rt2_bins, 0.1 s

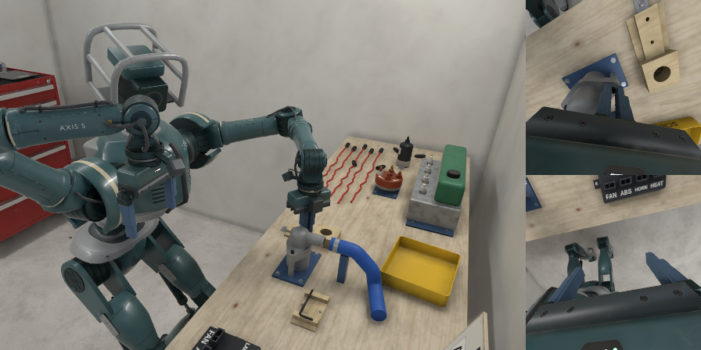R 270 -265 1060, 0 0 -100, 0 -100 0, 110. L 483 104 873, 1 0 -100, 62 78 0, 9. Base. Camera 735 -789 1480, -36 83 -43, 91 41 3

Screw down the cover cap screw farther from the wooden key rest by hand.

0 128 128 128 128 128 128 0 129 128 128 129 127 129 212 128 128 128
